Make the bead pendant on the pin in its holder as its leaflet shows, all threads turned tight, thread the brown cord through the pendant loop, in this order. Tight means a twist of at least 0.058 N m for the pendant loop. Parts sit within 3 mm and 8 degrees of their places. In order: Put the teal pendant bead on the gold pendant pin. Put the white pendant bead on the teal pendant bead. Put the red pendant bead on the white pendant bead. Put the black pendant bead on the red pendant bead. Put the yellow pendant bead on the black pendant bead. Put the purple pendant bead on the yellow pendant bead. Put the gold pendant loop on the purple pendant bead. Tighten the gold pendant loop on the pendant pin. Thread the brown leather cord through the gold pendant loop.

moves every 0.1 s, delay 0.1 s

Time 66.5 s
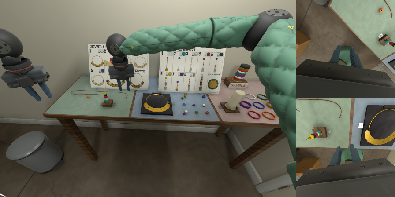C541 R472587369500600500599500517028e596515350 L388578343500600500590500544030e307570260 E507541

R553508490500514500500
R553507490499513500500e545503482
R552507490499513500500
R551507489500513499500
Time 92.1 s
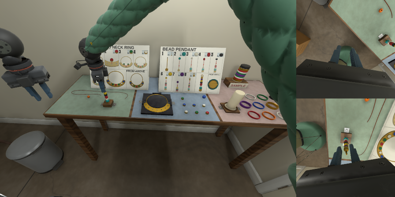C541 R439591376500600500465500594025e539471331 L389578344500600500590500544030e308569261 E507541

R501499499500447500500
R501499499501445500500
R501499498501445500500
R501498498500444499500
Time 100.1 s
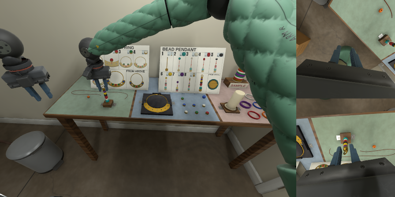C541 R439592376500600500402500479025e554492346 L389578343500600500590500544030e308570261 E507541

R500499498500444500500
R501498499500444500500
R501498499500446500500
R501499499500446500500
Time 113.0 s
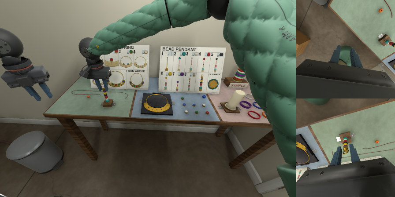C541 R439592376500600500400500497025e555493346 L389578343500600500590500544030e308570261 E507541

R501499499500448500500
R500498499500448500500
R501498499500448500500
R501498499500447500500e500522508
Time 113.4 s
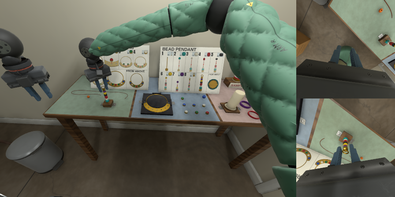C541 R439592376500600500432500427025e559503351 L389578343500600500590500544030e307570261 E507541

R501499499500447500500
R500499498500447500500
R501499498500447500500
R501499499500448500500
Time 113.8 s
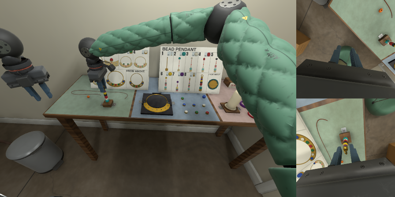C541 R439592376500600500504500400025e561511354 L389578343500600500590500544030e307570261 E507541

R501499499500448500500e498518505
R501499499500448500500
R501498499500448500500
R501498499500447500500
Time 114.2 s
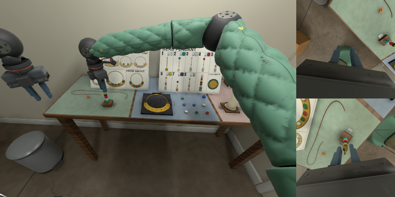C541 R439592376500600500574500433025e562518355 L389578343500600500590500544030e307570261 E507541

R501499499500446500500
R501498499500448500500e495513503
R500499499500447500500
R500498499501448500500
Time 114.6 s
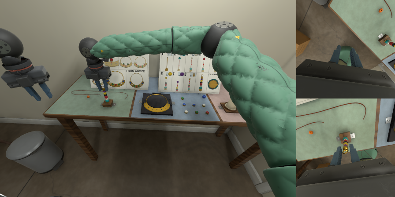C541 R439592376500600500600500505025e563524357 L389578343500600500590500544030e307570261 E507541

R501499499501448500500
R501498499500452499500
R501499499500459499500
R500498498500473500500
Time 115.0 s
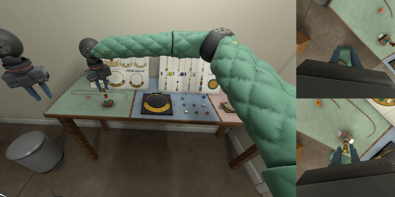C541 R439592377500600500569500573025e564529358 L389578343500600500590500544030e307570261 E507541

R501499498500489500500
R501499499
R501498499500500500500
hold
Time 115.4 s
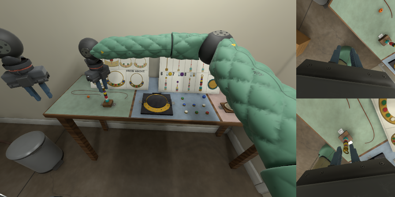C541 R439592376500600500549499587025e564530358 L389578343500600500590500544030e307570261 E507541

R501499499500500500483
hold
hold
hold
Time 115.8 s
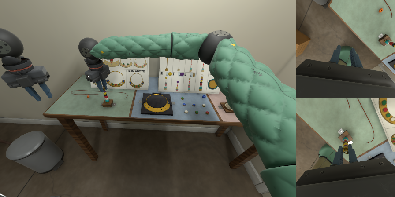C541 R439592376501600500549500587014e564530358 L389578343500600500590500544030e307570261 E507541

hold
R500498499500509501500
R500498499500522501500e496495499
R501498499501536500500
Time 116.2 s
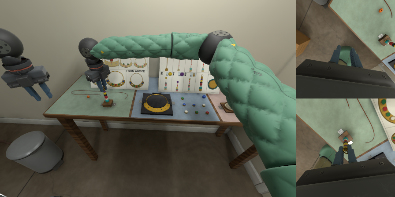C541 R439592376500600500553500585014e564530358 L389578343500600500590500544030e307570261 E507541

R501498499501547500500
R501498499500554501500
R501498499500554501500
R501498499500556500500
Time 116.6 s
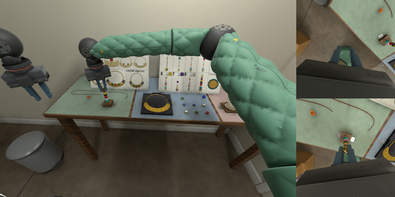C541 R439592376500600500594500535014e564525357 L389578343500600500590500544030e308570261 E507541

R501498499500555500500
R501498499501555500500e492490498
R501498499501556500500
R501498499500556500500e491487497
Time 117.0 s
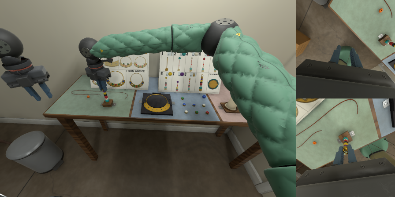C541 R439592376500600500589500455014e563521356 L389578343500600500590500544030e307570261 E507541

R501498499500555500500
R501498499501555500500
R501498499501554500500
R501498499500554501500e490485495
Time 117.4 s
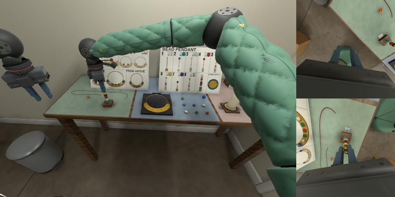C541 R439592376500600500526500403014e561514354 L389578343500600500590500544030e307570261 E507541

R501498499500556500500
R501498499500555500500
R501498498500556500500
R501498498500555500500
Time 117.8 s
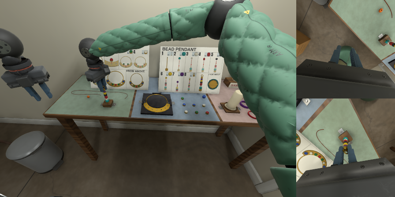C541 R439592377500600500446500416014e559505351 L389578343500600500590500544030e307570261 E507541

R501498498500555500500
R501498499500555500500e484481491
R501498499500555500500
R501498499500551500500
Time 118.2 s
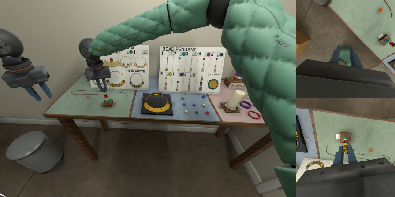C541 R439592376500600500402500481014e556496348 L389578343500600500590500544030e307570261 E507541

R501498499500542500500
R501498499500528500500
R501498499500513500500
hold
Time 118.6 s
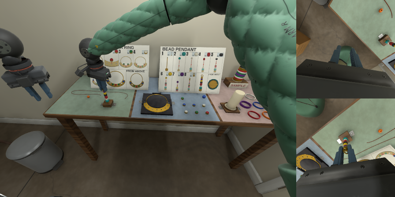C541 R439592377500600500409500541014e552488344 L389578343500600500590500544030e308570261 E507541

hold
R501498499500500500513
hold
hold
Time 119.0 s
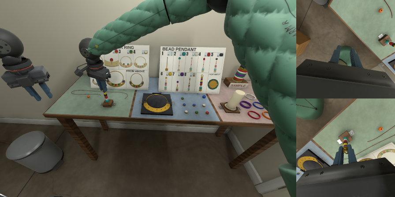C541 R439592377500600500410500544014e552488343 L389578343500600500590500544030e307569261 E507541

hold
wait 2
R501497499
R501494498
R501485498
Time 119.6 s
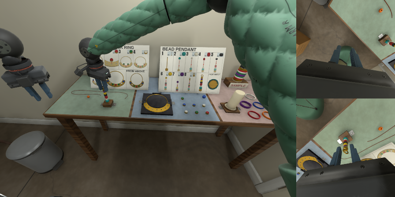C541 R439592377500600500410500544027e552488343 L389578343500600500590500544030e308570261 E507541

R500477499
R499470501
R496470504500497500509
R487486512500479500500
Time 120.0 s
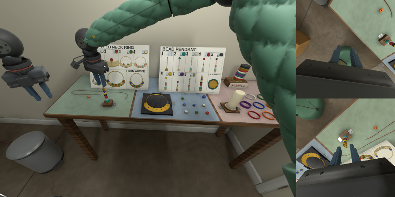C541 R438582377500600500410500543027e553485342 L389578343500600500590500544030e307570261 E507541

R478507519500460500500
R473521524500452500500
R472525525501453500500
R472525524501455500500e465547514
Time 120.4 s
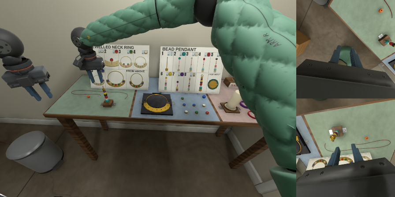C541 R429585386500600500401500488036e547496347 L389578344500600500590500544030e308569261 E507541

R472525523501454500500e463546510
R475525521501454500500
R478527520500454500500
R482530517500456501500
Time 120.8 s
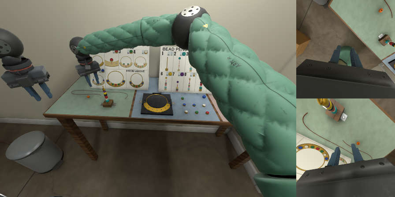C541 R417597397501600500431500428036e535514352 L389578343500600500590500544030e308570261 E507541

R486532512501460501500
R491530507501467500500
R497524502501477500500
R500516500501488501500
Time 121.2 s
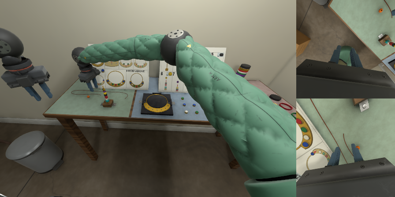C541 R412610402501600500478500402036e527529353 L389578343500600500590500544030e308569260 E507541

R500508499
R501502499
hold
hold
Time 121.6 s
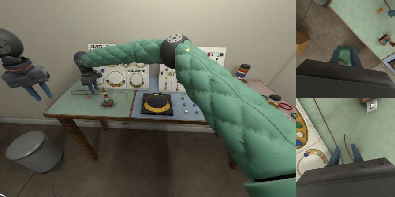C541 R412614402500600500484500401036e527532354 L389578343500600500590500544030e308569261 E507541

hold
R500501498500500500482
R500505499
R501509499
R501510499500499500500
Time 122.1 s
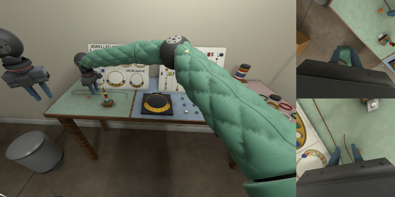C541 R412616402500600500484500401025e527533354 L389578343500600500590500544030e308569261 E507541

R501509499
R501506499
R501503499
hold
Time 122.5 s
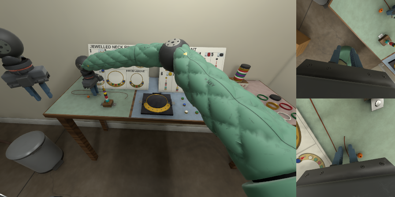C541 R412620402500600500485500401018e527536354 L389578343500600500590500544030e308569261 E507541

R501499499500500500488
hold
hold
hold
hold
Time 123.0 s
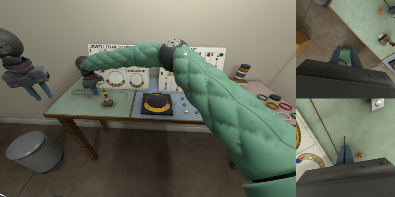C541 R412620402500600500485500401002e526536354 L389578343500600500590500544030e308569261 E507541

hold
R501497499 L503499501502504501500
R501495499 L506499505504510502500
R501488499 L511499511508518503500
R502481498500502500500 L516499516511525503500
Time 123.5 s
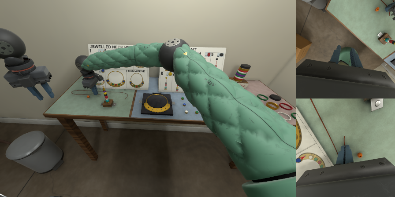C541 R412619402500600500485500401002e527536354 L391578345498600504594500534030e308568261 E507541

R506475497500508499500 L521499520514531502500
R510470495500516498500 L524499522517536501500
R515466493499529497500e501477496 L525499523518537499500
R519466491498540497500 L525499522516536496500
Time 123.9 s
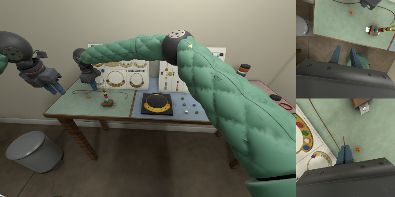C541 R414608400502600499467500405002e528529354 L400579354503597526599500487030e307564263 E507541

R522466490497544497500 L526499521515535494500e500519494
R523467490497545497500 L527499520515535492500e501520494
R524469489496546497500 L527499519514534491500
R526473487495546498500 L526499517512534489500
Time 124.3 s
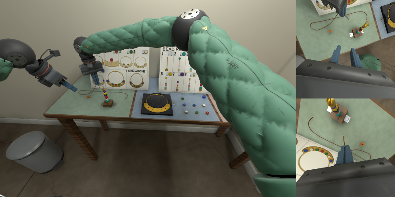C541 R423594397504600494416500445002e535515352 L411579364529588537579500439030e308569262 E507541

R529478487495547498500 L527499515511534487500
R529483487495546499500e526482497 L526499513509532487500
R530487486495546500500e531482496 L523501511506526489500
R532490485495546501500e537482495 L519504508504518492500
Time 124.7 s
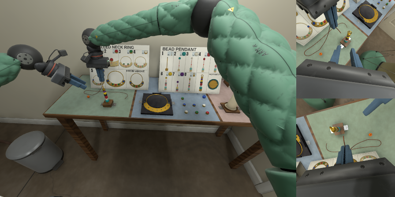C541 R435586391498599485401500512002e548504350 L422580370560575527541500409030e308569263 E507541

R535494485495545502500e539482494 L516507506502509495500
R535497485495545503500e539480491 L513508504
R531499486496544504500 L507504502
R525499487497541503500 L502501499
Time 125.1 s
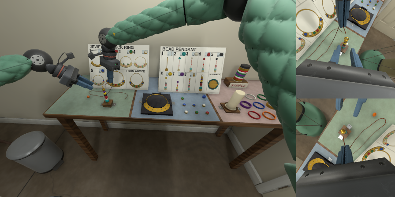C541 R449585385484597485431500572002e567493346 L428583373567571521530500404030e307551267 E507541

R512499490498527502500
R502501491499514501500 L499499498
R497502494
R496500497500501500500
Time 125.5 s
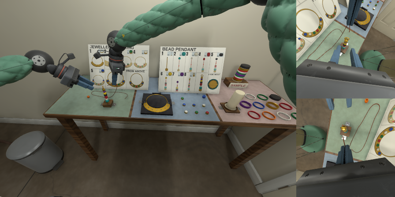C541 R453586381477597490460500592002e574484341 L428583373567571521530500405030e307549267 E507541

R498499498
hold
hold
hold
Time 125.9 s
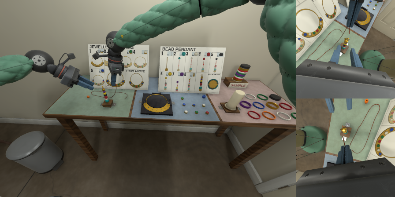C541 R452586380477597490460500592002e573484340 L428583373567571521530500405030e307548267 E507541

hold
hold
R497500499
R493501500
R491502500
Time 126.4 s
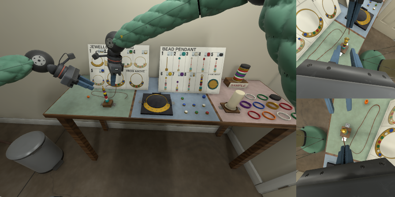C541 R451586381477597490460500592002e573484341 L428583373567571521530500405030e307548267 E507541

R491501498 L501499498500501500492
R492501496 L504500498
R494500496 L508502499
R495500496 L512504500
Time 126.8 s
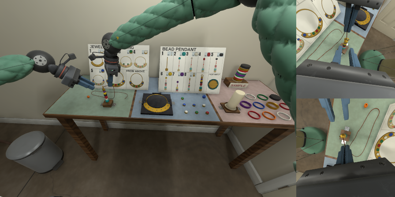C541 R447587380477597490460500592002e569485341 L429584373568571520529500404022e308545268 E507541

R495499495 L513505500
R494499495 L511505500
R493499495 L509504501
R493499496 L507504500
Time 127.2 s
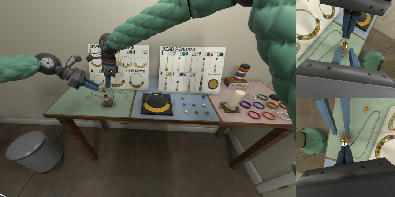C541 R444588379477597490460500592002e566485342 L434587374567571520529500404022e310531272 E507541

R495499496 L506504500
hold
hold
L501498498
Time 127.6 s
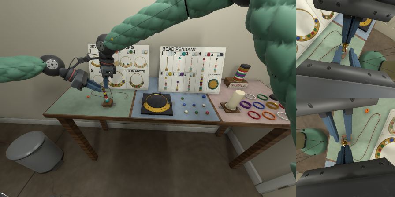C541 R442588378477597490460500592002e564485342 L436589375567571520529500404022e312526275 E507541

hold
hold
L501498499500500500484
hold
hold
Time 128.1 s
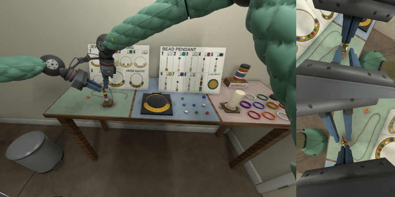C541 R442588378477597490460500592002e564485342 L436589375568571520529500404018e312526275 E507541

L500499498
hold
L500498498
hold
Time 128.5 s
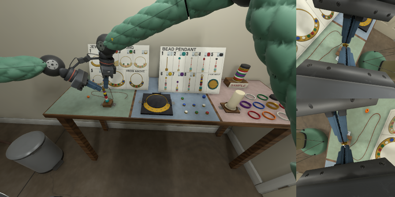C541 R442588378477597490460500592002e564485342 L436589375568571520529500404002e312526275 E507541

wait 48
L500498497
hold
L501498498
hold
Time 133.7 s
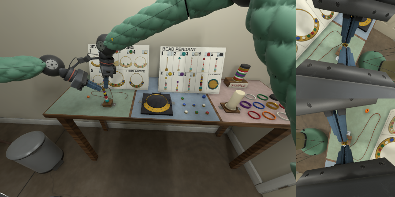C541 R442588378477597490460500592002e564485342 L436589375568571520529500404002e312527275 E507541

R501498499500500500514
hold
hold
hold
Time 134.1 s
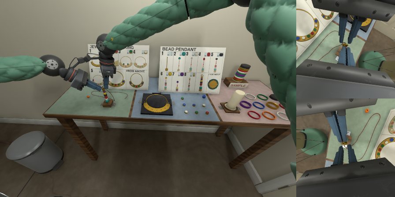C541 R442588378477597490460500592016e564485342 L436589375568571520529500404002e312527275 E507541

R501498499
R503494500
R506489501 L499498498
R512480502 L494498496
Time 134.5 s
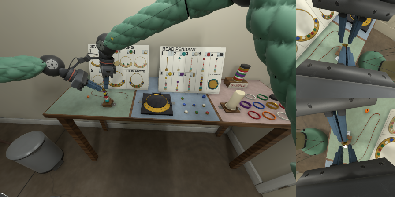C541 R442587378477597490460500592016e565484341 L436589375568571520529500404002e312527275 E507541

R517473503500500501534 L489499494
R520473505 L484499493
R523478506500500500500 L481499494
R523481506 L481499494
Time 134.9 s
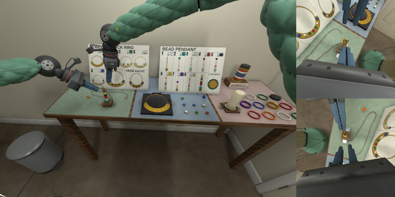C541 R449578380476596490460500592020e572481339 L431589373568571520529500404002e309538270 E507541

R526481507 L476500495500501500500e499575486
R528482508 L470502495499502501500e503564487
R524485506 L465504497499505504500
R516490503 L463504500499508506500
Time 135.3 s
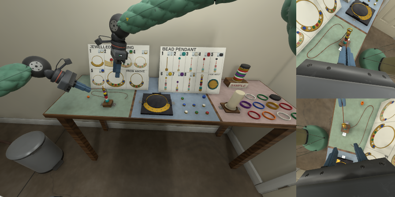C541 R460570383476597490460500592050e582478336 L421589372568571519528500404002e308571263 E507541

R508495501 L461505503498509507500
R503498500 L460506505498509507500
L459506507499509508500
L459506506499509508500e497478504
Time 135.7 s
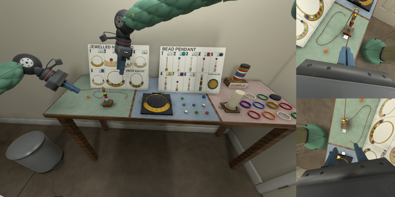C541 R463568384476597490460500592050e585478335 L404592374563577510516500401002e308577261 E507541

R501498499 L460506506500509507500
L461507506500510507500
L467513506500509507500
L473520505500508507500
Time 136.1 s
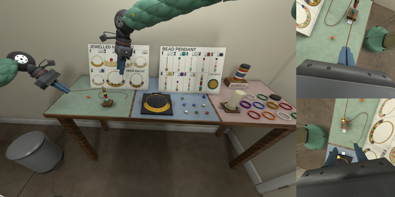C541 R464568385476597490460500592050e586478335 L386596377556583502502500400002e308573262 E507541

L483526502500505505500
L493527500e499487503
L500524498
L503517498
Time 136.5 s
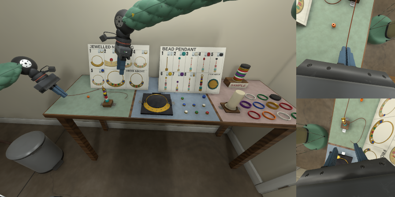C541 R464568384476597490460500592050e586478335 L378607379550586497495500400002e308570262 E507541

L502508498
hold
hold
hold
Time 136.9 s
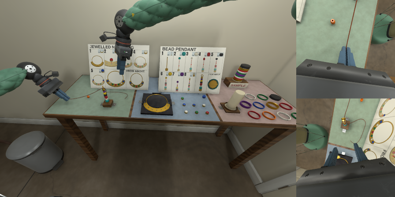C541 R464568384476597490460500592050e586478335 L379612380550586497495500400002e308570262 E507541

hold
hold
L501498497500500500522
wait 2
L501498498
L500496498
